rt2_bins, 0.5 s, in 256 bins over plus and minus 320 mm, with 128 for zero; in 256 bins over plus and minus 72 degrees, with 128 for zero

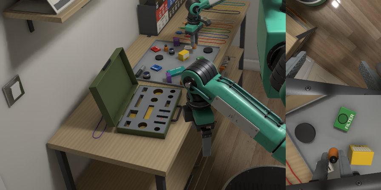R 422 -535 74, 1 0 -100, 44 90 1, 20. L 342 489 344, -1 0 -100, -30 96 0, 110. Base. Camera 295 1333 1118, 18 -79 -59, -98 -16 -10

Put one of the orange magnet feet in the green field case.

0 140 181 137 128 129 125 255 128 128 128 128 128 128 0 128 128 128
